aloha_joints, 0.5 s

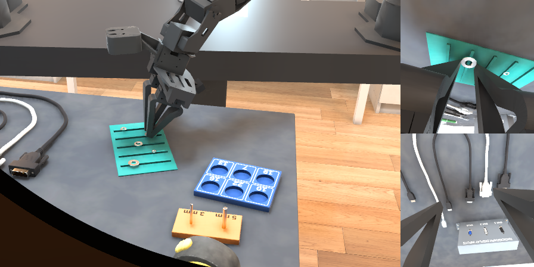R joints 17 18 84 1 79 17, 481 -338 181, -2 2 -100, 1 100 2, 66. L joints 53 59 46 11 54 -29, 431 -67 18, 10 -39 -92, 97 24 0, 18. Camera 1110 1 396, -87 2 -49, 0 100 3
[0.917, 1.029, 0.806, 0.197, 0.936, -0.499, 0.28, 0.292, 0.317, 1.462, 0.026, 1.374, 0.292, 1.00]

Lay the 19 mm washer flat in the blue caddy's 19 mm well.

[0.891, 0.958, 0.867, 0.214, 0.944, -0.553, 0.25, 0.292, 0.317, 1.462, 0.026, 1.374, 0.292, 1.00]
